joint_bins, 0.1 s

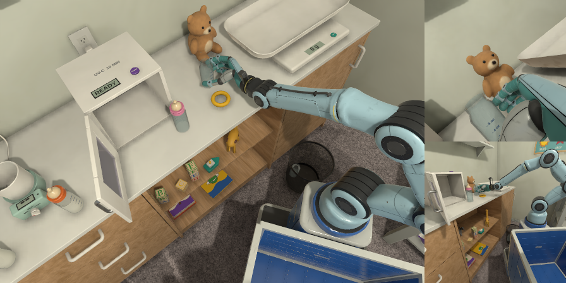R joints -59 -43 82 85 -1 -21 75, 548 583 920, -12 93 -34, 99 15 7, 75, tips 18 9 148, 25 102 149, 5 102 149, -15 102 144, -32 105 130. Camera -146 290 1720, 45 21 -87, 29 -95 -7

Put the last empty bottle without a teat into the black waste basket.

128 133 120 125 125 147 124 168 128 128 128 128 128 128 128 128 128 128 128 128 128 128 128
